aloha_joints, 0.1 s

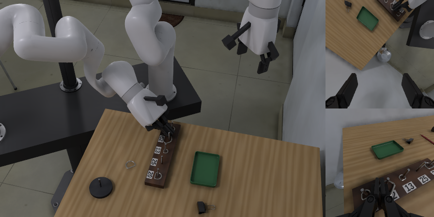R joints 80 47 6 103 72 -49 -36, 332 253 45, 73 47 -50, 54 -84 0, 3. L joints -51 -23 18 113 10 88 -118, 391 485 322, 4 -3 -100, -99 -11 -4, 89. Camera 1092 -41 1009, -64 24 -73, 34 94 0
[-0.895, -0.408, 0.323, 1.975, 0.177, 1.540, -2.060, 1.00, 1.396, 0.816, 0.106, 1.794, 1.249, -0.849, -0.625, 0.03]

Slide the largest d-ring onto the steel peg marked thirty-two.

[-0.895, -0.408, 0.323, 1.975, 0.177, 1.540, -2.060, 1.00, 1.396, 0.818, 0.106, 1.796, 1.245, -0.850, -0.620, 0.20]
